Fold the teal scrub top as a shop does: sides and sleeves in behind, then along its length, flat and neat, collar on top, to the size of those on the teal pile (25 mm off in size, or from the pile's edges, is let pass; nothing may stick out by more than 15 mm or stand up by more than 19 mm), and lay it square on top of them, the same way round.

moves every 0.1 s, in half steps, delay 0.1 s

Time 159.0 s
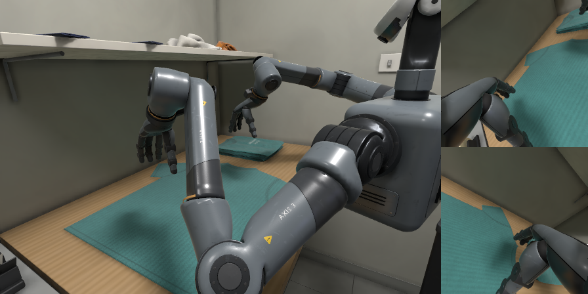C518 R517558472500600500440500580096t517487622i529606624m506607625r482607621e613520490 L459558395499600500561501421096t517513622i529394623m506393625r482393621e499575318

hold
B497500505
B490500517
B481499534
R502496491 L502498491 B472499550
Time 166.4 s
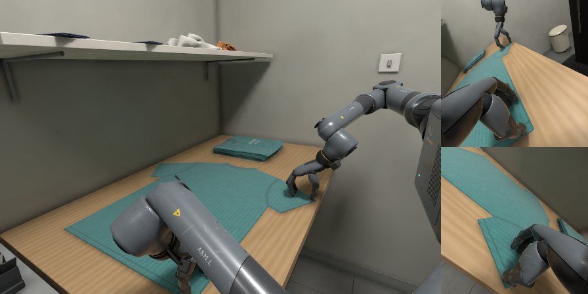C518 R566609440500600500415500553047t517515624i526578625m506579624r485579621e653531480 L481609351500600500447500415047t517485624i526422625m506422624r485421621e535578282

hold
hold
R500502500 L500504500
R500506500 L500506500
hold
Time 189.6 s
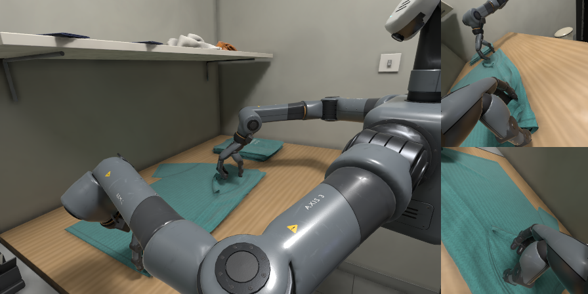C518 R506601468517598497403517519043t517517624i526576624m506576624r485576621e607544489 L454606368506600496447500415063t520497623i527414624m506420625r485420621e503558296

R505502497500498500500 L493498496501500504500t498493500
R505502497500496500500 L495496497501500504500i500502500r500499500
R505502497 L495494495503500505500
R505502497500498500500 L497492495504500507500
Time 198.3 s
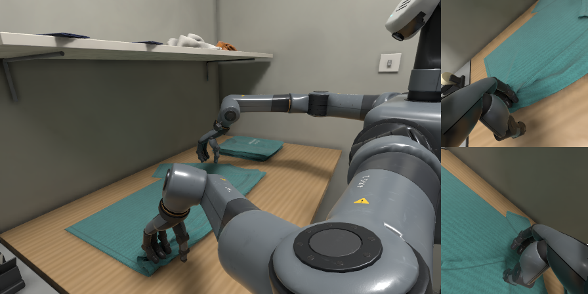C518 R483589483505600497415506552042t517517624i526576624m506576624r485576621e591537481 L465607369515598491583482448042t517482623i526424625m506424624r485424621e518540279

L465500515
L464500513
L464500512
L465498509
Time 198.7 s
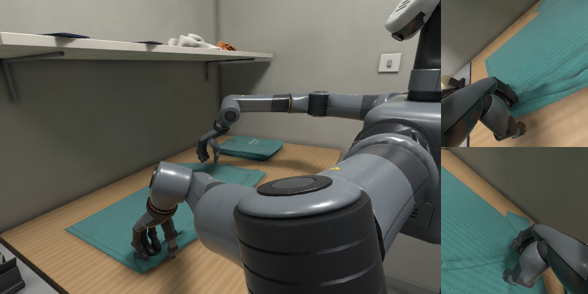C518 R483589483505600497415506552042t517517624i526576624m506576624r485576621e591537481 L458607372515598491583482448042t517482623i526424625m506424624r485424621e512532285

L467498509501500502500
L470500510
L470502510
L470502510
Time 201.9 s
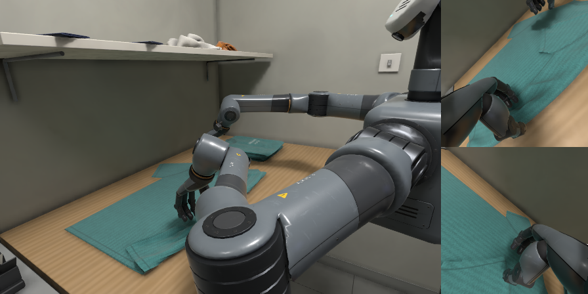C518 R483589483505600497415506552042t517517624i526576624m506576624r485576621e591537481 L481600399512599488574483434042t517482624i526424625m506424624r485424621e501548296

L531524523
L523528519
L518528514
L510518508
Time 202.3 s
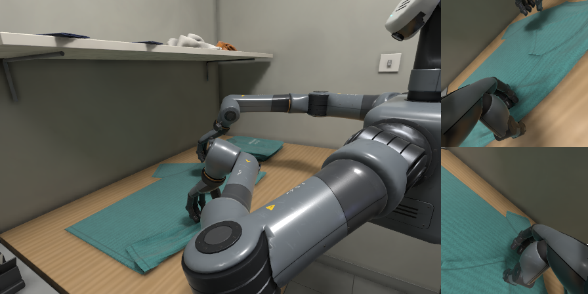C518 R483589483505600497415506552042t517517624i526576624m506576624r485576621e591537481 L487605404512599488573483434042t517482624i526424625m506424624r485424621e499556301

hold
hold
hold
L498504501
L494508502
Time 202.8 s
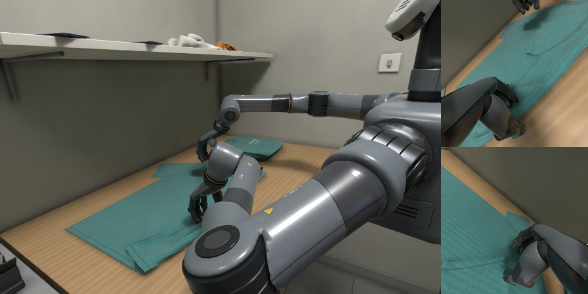C518 R483589483505600497415506552042t517517624i526576624m506576624r485576621e591537481 L488607405513599488573483434042t517482624i526424625m506424624r485424621e499558302

L493508504
L491502506
L490500509
L488502509
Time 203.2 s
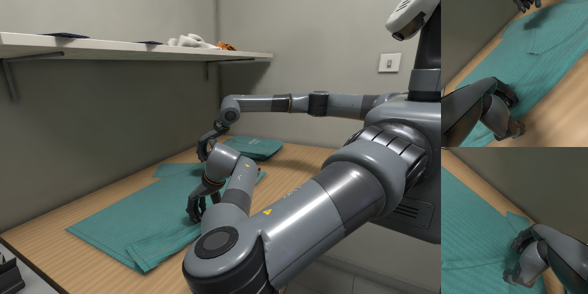C518 R483589483505600497415506552042t517517624i526576624m506576624r485576621e591537481 L486608406513599488573483434041t517482624i526425625m506424624r485424621e499559303

L486502510
L484500510
L486500510i500498500
L488502509
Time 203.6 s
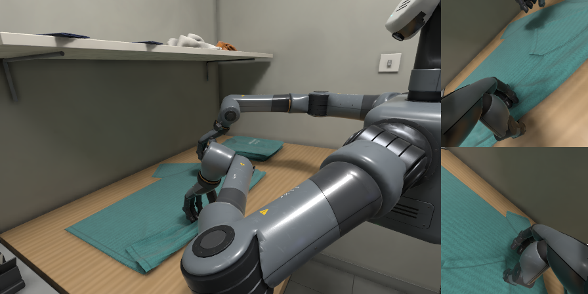C518 R483589483505600497415506552042t517517624i526576624m506576624r485576621e591537481 L483608408513599488573483434041t517482624i526425625m506424624r485424621e498560305

L491502506
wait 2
Li500497501m500499501
L502500499
L507500496
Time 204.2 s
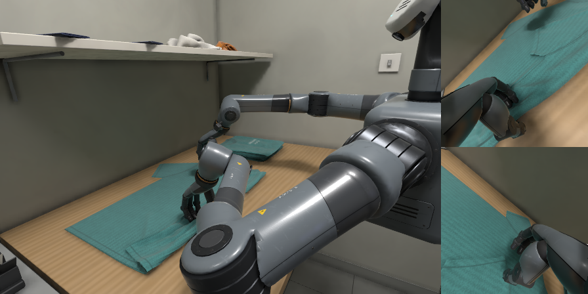C518 R483589483505600497415506552042t517517624i526576624m506576624r485576621e591537481 L482608409513599488573483434041t517482624i526425625m506424624r485424621e498561306

L513502493i500498500
L516502490
L515502488
L513502488
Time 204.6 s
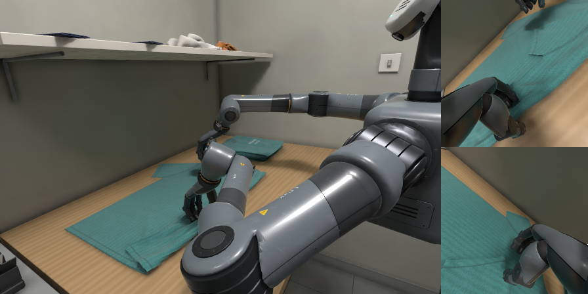C518 R483589483505600497415506552042t517517624i526576624m506576624r485576621e591537481 L484608408512599489573483434043t517482623i526423625m506424625r485424621e498560305

L512502491i500501500m500500499
L508500492
L504498493m500501499
L500486492500500500500i500502500
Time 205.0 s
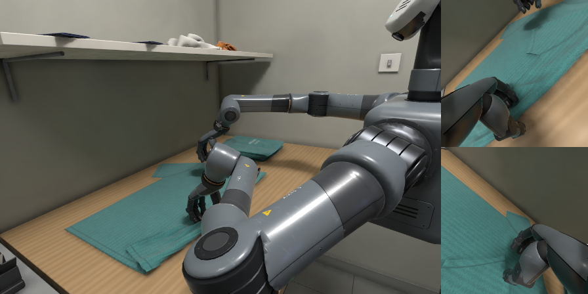C518 R483589483505600497415506552042t517517624i526576624m506576624r485576621e591537481 L487608406512599489573483434043t517482623i526423625m506424624r485424621e499559303

L496472491502500501500
L489466488503500503500
L479464485503500503500e505462478
L470464479503498503500e507450473
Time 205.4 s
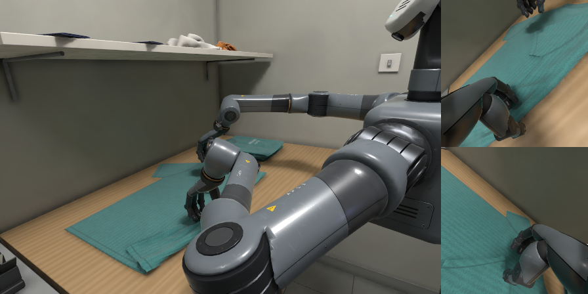C518 R483589483505600497415506552042t517517624i526576624m506576624r485576621e591537481 L486603404511599490574485434042t517482623i526424625m506424624r485424621e500555300

L460464473503496505500e513448470
L451464469503494505500
L444466467503494505500
L439466464505494505500
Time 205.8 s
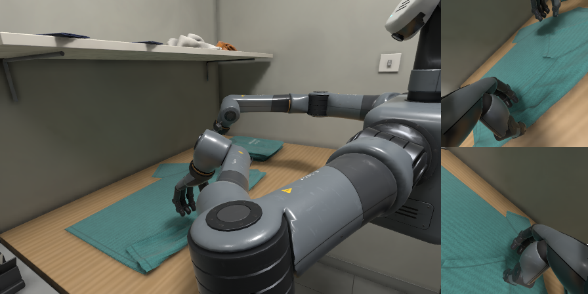C518 R483589483505600497415506552042t517517624i526576624m506576624r485576621e591537481 L477596398508599493576489436042t517482623i526425625m506424624r485424621e502544294

L437468465505494503500
L440470466503494503500
L447472470502494506500
L468484481501496504500
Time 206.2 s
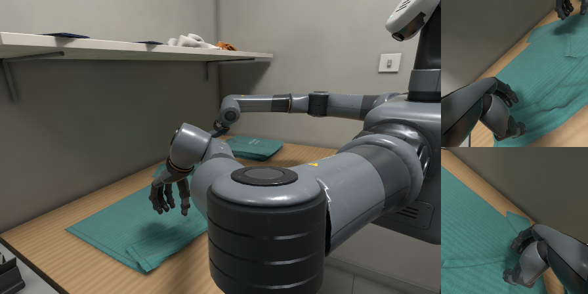C518 R483589483505600497415506552042t517517624i526576624m506576624r485576621e591537481 L464589391506600496579493439042t517482623i526425625m506424624r485424621e506533290

L490494492
L498500499
hold
hold
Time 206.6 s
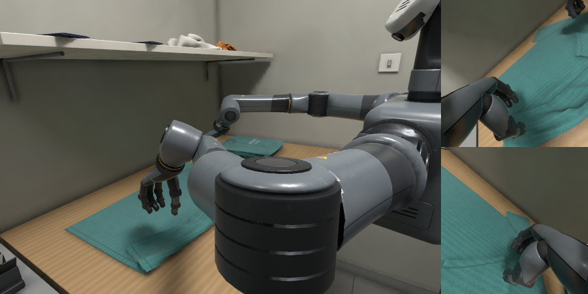C518 R483589483505600497415506552042t517517624i526576624m506576624r485576621e591537481 L459587388504600497580495440042t517482623i526425625m506424624r485424621e508531289

R507492488502502501500
R514486476
R518478464502500501500
R522474459501500502500
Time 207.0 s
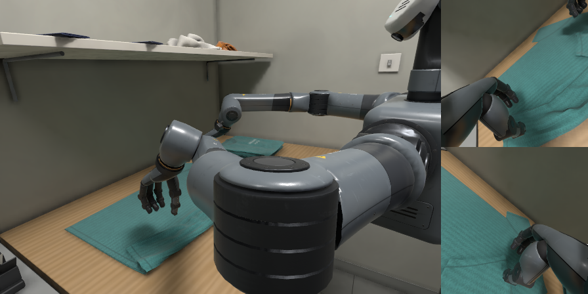C518 R485588480504600498415504553042t517517624i526576624m506576624r485576621e592536481 L459587389504600497580495440042t517482623i526425625m506424624r485424621e507531289

R525472452501500502500
R525472452501500504500e515486509
R523472453e514488507
R521474455502500501500e509488504
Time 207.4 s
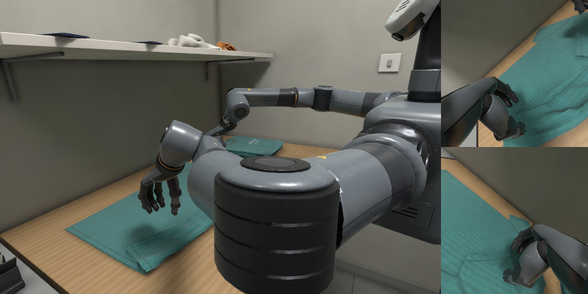C518 R489582471501600499415502553042t517517624i526576624m506576624r485576621e596532484 L459587389504600497580495440042t517482623i526425625m506424624r485424621e508531289

R519476462
R515482471500500500500
R508490483
hold
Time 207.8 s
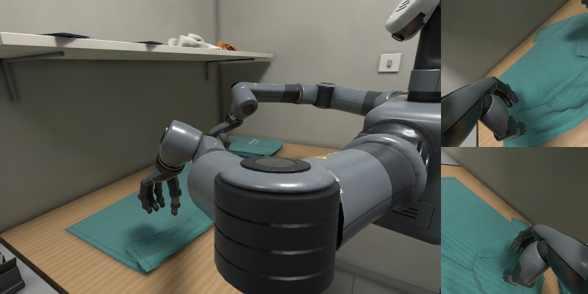C518 R493577462500600500415500553042t517517624i526576624m506576624r485576621e597530484 L459587388504600497580495440042t517482623i526425625m506424624r485424621e508531289

hold
R500500500
B500500499
B500500493
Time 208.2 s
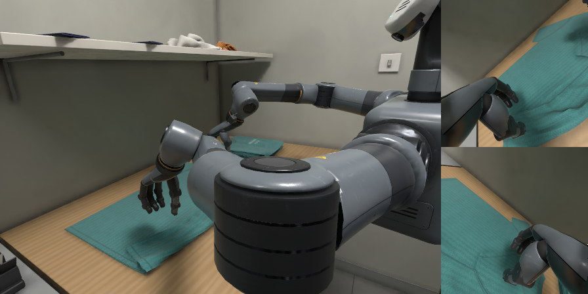C518 R494577462500600500415500553042t517517624i526576624m506576624r485576621e597530484 L459587389504600497580495440042t517482623i526425625m506424624r485424621e508531289

B500500481
B500500465
R503500505 L501498504 B500500452
L503498505 B500500442
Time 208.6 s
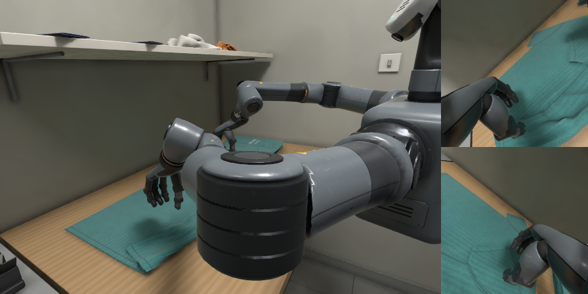C518 R500577469500600500419500559042t517517624i526576624m506576624r485576621e603530485 L461587399504600497576495435042t517482623i526425625m506424624r485424621e504531294

B500500435
B500500429
R502500499 L501498502500502500500 B500500425
B500500424
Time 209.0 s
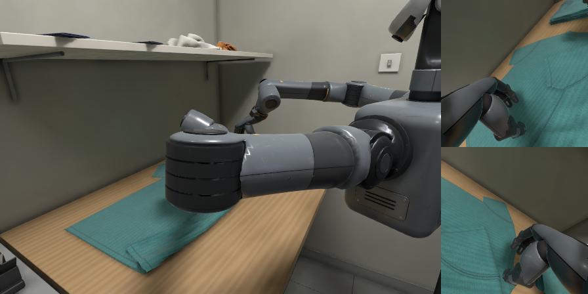C518 R524577490500600500432500574042t517517624i526576624m506576624r485576621e626530484 L471587428503600496561495421042t517482623i526425625m506424624r485424621e492531316

B500500426
B500500431
B500500438
L499500496 B500500448
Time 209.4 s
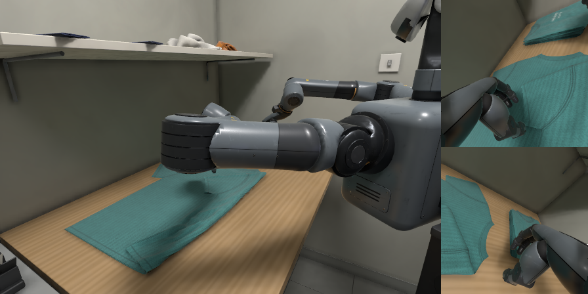C518 R553577506500600500450500587042t517517624i526576624m506576624r485576621e652530478 L488586458502600495542495409042t517482623i526425625m506424624r485424621e484531344

R498498499 B500500459
B500500472
L498500499 B500500486
R496500499 L495500497 B504500497
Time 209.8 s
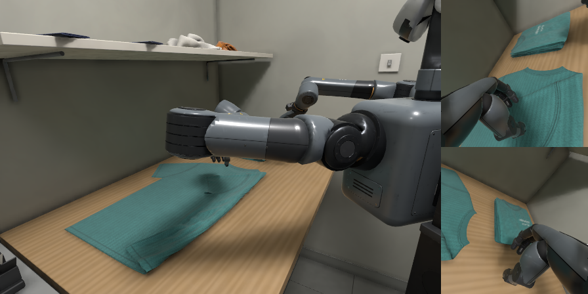C518 R569577512500600500460500592042t517517624i526576624m506576624r485576621e666530472 L499587471502600495532494405042t517482623i526425625m506424624r485424621e482531361

B513500501
L499502502500498500500 B525500501
R500506506500500500500 B537500500
B548500500
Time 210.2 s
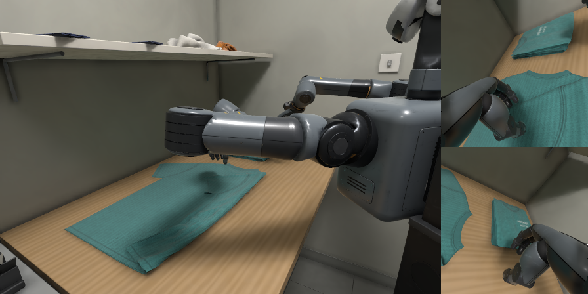C518 R566576518500600500460500592042t517517624i526576624m506576624r485576621e665530477 L497586477502600496532495406042t517482623i526425625m506424624r485424621e481531366

B556500500
B561500500
B564500500
B564500500
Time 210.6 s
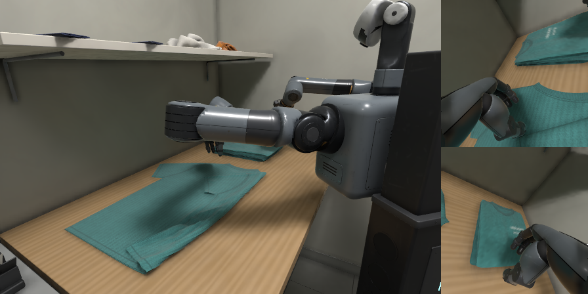C518 R561577543500600500460500592042t517517624i526576624m506576624r485576621e660530500 L491587502502600495532495406042t517482623i526425625m506424624r485424621e476531389

B561500500
B555500500
L501498496 B548500500
B538500500
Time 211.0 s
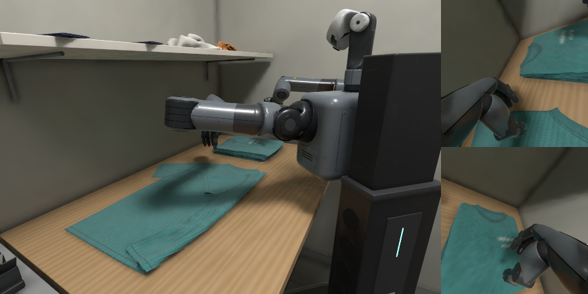C518 R555577568500600500460500592042t517517624i526576624m506576624r485576621e654530525 L486587527502600495532494406042t517482623i526425625m506424624r485424621e470531415

R501496496 B526500500
B513500500
B504500503
B500500510
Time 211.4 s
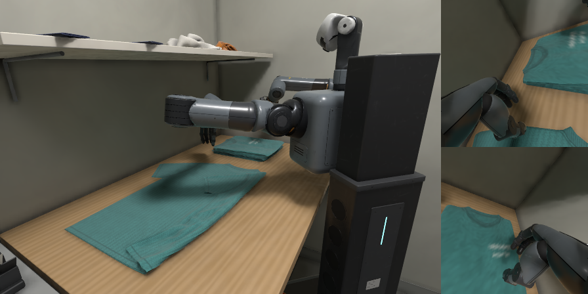C518 R553577578500600500460500592042t517517624i526576624m506576624r485576621e651530537 L484587536502600495532494406042t517482623i526425625m506424624r485424621e468531426

B499500520
L498502501 B499500530
R496502501 B500500539
L498500499 B500500547
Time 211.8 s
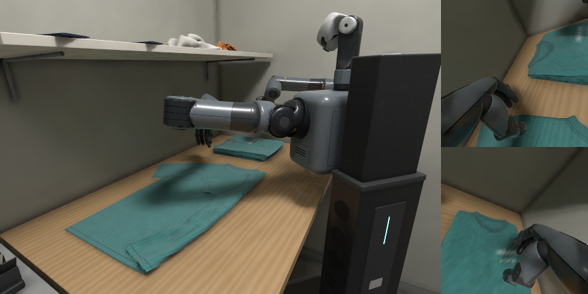C518 R544577574500600500454500589042t517517624i526576624m506576624r485576621e646530540 L477587528502600495538495408042t517482623i526425625m506424624r485424621e468531420

B500500554
R499498498 L499498496 B500500561
R499498498500498500500 B500500567
R498500499 B500500572
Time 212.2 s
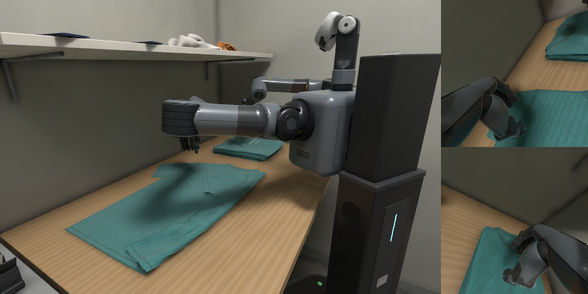C518 R520577563500600500440500580042t517517624i526576624m506576624r485576621e628530546 L462586506503600496553495416042t517482623i526425625m506424624r485424621e471531399

B500500576
B500500580
B500500582
B500500583
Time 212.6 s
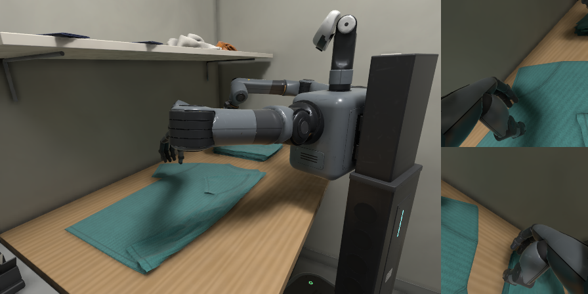C518 R492577542500600500423500563042t517517624i526576624m506576624r485576621e601530550 L449587473504600496571495430042t517482623i526425625m506424624r485424621e482531372

B500500582
B500500581
B500500578
B500500574
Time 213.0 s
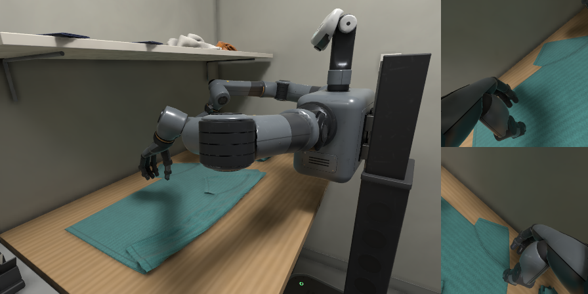C518 R468577513500600500410500543042t517517624i526576624m506576624r485576621e572530548 L443587436505600497586495449042t517482623i526425625m506424624r485424621e500531346

B500500569
B500500563
B500500557
R502500501 B500500549
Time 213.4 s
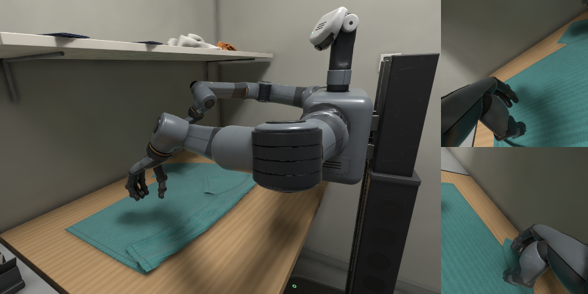C518 R455577485500600500403500524042t517517624i526576624m506576624r485576621e548530540 L445587405505600498595495468042t517482623i526425625m506424624r485424621e520531327

L501500502 B500500541
B500500531
R501500504 B500500522
L501500502 B500500513
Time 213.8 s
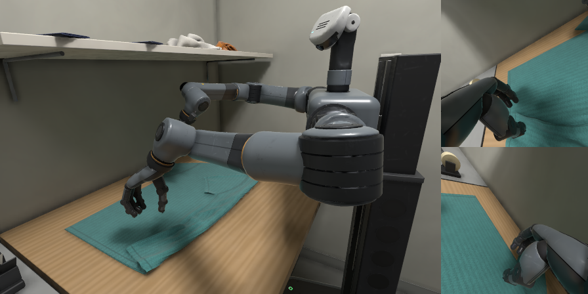C518 R450577468500600500401500512042t517517624i526576624m506576624r485576621e535530533 L449587388505600499598495479042t517482623i526425625m506424624r485424621e534531318

R501500504500502500500 L499500504
hold
hold
hold
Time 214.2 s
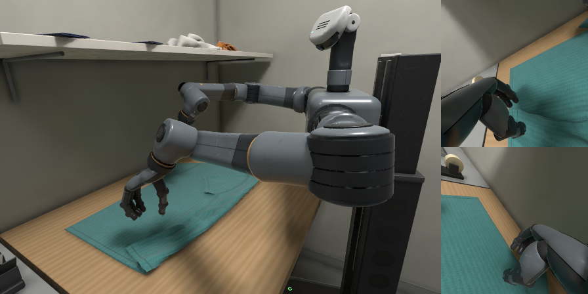C518 R449577467500600500401500512042t517517624i526576624m506576624r485576621e533530531 L450587386505600499598495480042t517482623i526425625m506424624r485424621e536531317

hold
R497500513500504500500t500504500i500497500m500497500r500497500 L486500504500502500500t500497500i500503500m500503501r500503500
R493500529500508500500t500506499i500498500m500499500 L472500505501506502500t501491499i500506499m500502500
R488504540500510500500t501519496i499491499m500496499 L459498511501508502500t500498500i500502500m500501500
R485506547500512500500t500501500i500501500m500501500 L452502513501510502500t500492499i500505499m500503499
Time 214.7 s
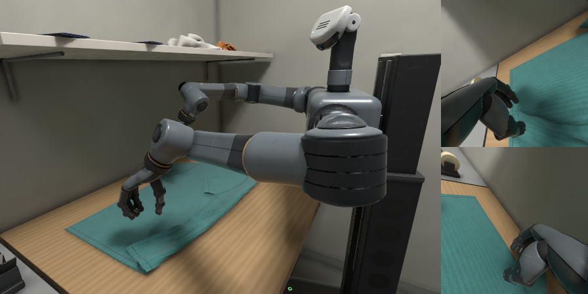C518 R449577470500600500401500515038t517520623i526574624m506574624r485574621e533530532 L447587387505600499598495478036t517479623i526427625m506426625r485426621e534532318

R483508554500516500500t500510498i500494499m500496499 L442502517501512504500t499502500i500499500m500501500
R483510560500516500500t499491502i500502501m500500501 L438504516501512504500
R482514565500516500500 L435506519503512503500t500504501
R480518567500518500500 L431508520503512503500
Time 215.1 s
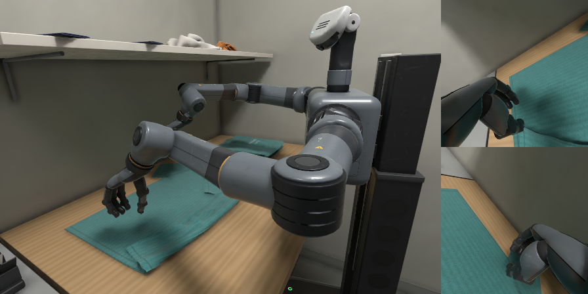C518 R445578481500600500403500525025t517529622i526570624m506572624r485573621e536530535 L435587390503600499595497470033t517477623i526429624m506428624r485427621e524544322

R478522568500518500500 L427510521501512504500i500499500
R476526566500516500500t500499500 L427512521501512504500
R474530567500516500500 L429514523501512504500
R475532562500514500500 L431514520501512502500
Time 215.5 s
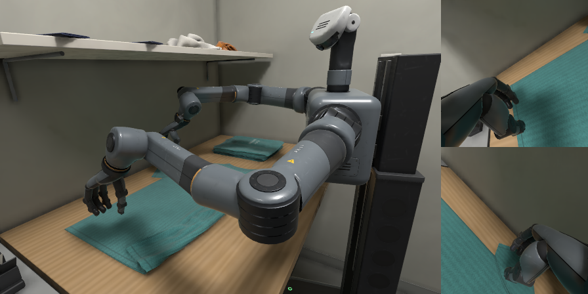C518 R440583496500600500407500537035t517521624i526572625m506573625r485573621e537532538 L419589395502600500592499461035t517479624i526427624m506427624r485427621e513553331

R476532558500512500500 L433514520501510502500
R475534556500512500500 L435516521501510504500
R474536552501510502500 L441520519501508504500
R475536548501508502500 L445522520501508502500
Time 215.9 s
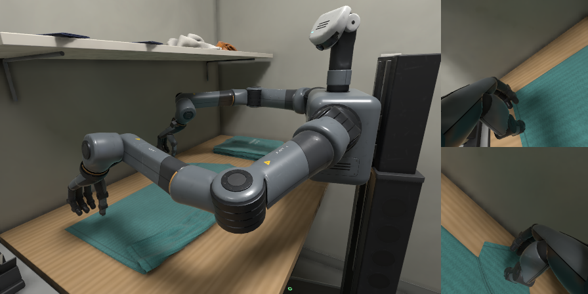C518 R435590509501600499411501546035t517521623i526572625m506573625r485573621e537536537 L404592399501600500588499453036t517479624i526427624m506427624r485427621e503557343

R478538543502508499500 L451528519501506502500
R481540538502508499500 L455536516501504502500
R483540531 L462540512499504502500
R484538527501504502500 L468538512
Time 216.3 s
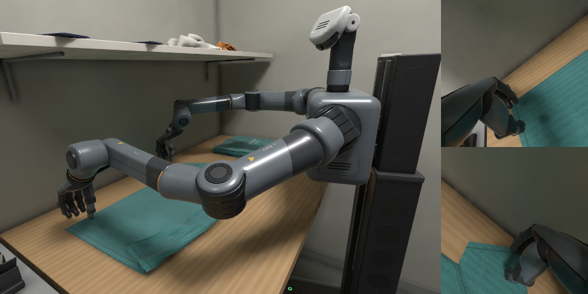C518 R430599518501600500414501552035t517521623i526572625m506573625r485573621e535540535 L394599404501600500586500449036t517479624i526427624m506427624r485427621e496559356

R487532520 L476530510501502502500
R489524515 L483524506
R496512507 L490514503
hold
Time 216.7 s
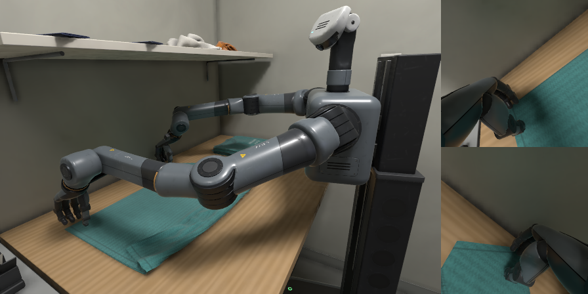C518 R427606523500600500415500553035t517521623i526572625m506573625r485573621e533543532 L388605406500600500585500447036t517479624i526427624m506427624r485427621e493559365

hold
hold
R500500500
hold
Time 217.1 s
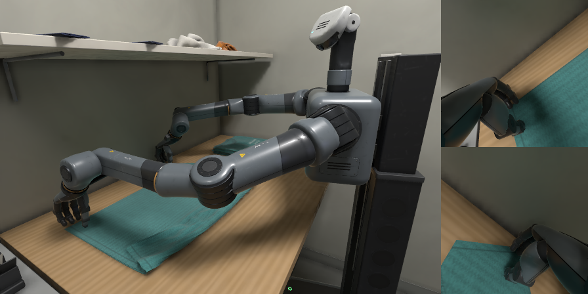C518 R427606524500600500415500553035t517521623i526572625m506573625r485573621e533544532 L387606407500600500585500447036t517479624i526427624m506427624r485427621e493559366

R499500498
R499500496 L499498498
hold
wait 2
R499504502 L496504501
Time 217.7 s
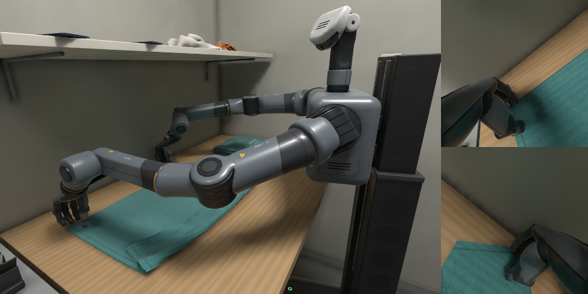C518 R427606523500600500415500553035t517521623i526572625m506573625r485573621e533544532 L387606406500600500585500447036t517479624i526427624m506427624r485427621e493559366

R495508505 L492510502
R496512507 L490512503
R498512507 L490512503
R499506502
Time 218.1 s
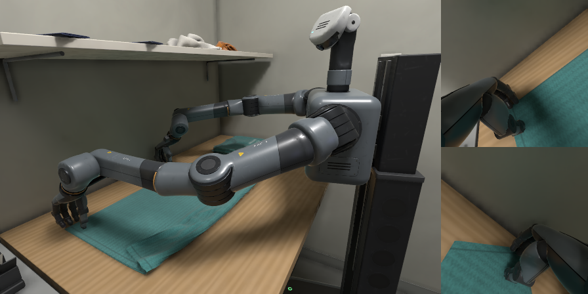C518 R426608524500600500415500553035t517521623i526572625m506573625r485573621e533544531 L386608407500600500585500447036t517479624i526427624m506427624r485427621e492559368

hold
R500498500
hold
hold
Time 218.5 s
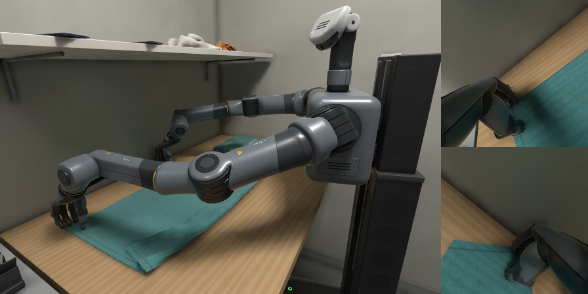C518 R426609524500600500415500553035t517521623i526572625m506573625r485573621e532545531 L385608407500600500585500447036t517479624i526427624m506427624r485427621e491559370

R501504502 L500504500
R500506500 L500506500
hold
hold
